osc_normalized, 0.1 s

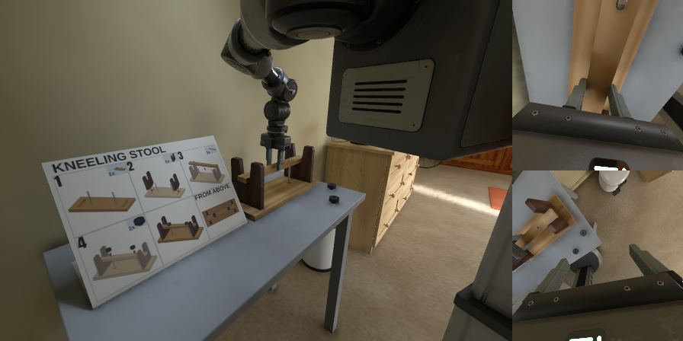R 558 -344 401, 0 0 -100, 0 -100 0, 110. L 580 9 128, 3 2 -100, -92 -38 -3, 40. Base. Camera -156 438 393, 86 -41 -32, -43 -90 0

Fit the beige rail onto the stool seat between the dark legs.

[0.000, 0.000, 0.000, 0.000, 0.000, 0.000, -1.00, 0.000, 0.003, -0.015, 0.000, 0.000, 0.000, 0.45, 0.000, 0.000, 0.000]
